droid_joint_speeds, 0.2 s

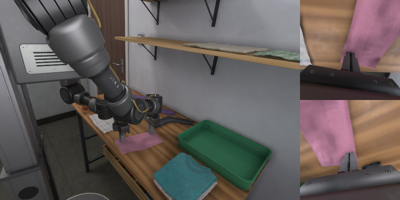R joints 27 -10 -33 53 -35 -79 -113, 479 12 14, 0 0 -100, -2 100 0, 4. L joints 3 -1 -60 89 51 -92 10, 297 15 14, 0 0 -100, 2 -100 0, 4. Torso joints 935. Base. Camera 57 -663 585, 47 78 -41, 87 -49 5

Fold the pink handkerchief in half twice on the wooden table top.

[0.00, 0.00, 0.00, 0.00, 0.00, 0.00, 0.00, 0.94, 0.01, -0.01, -0.01, -0.01, 0.03, 0.01, 0.04, 0.94, 0.000, 0.000, 0.000, 0.00]
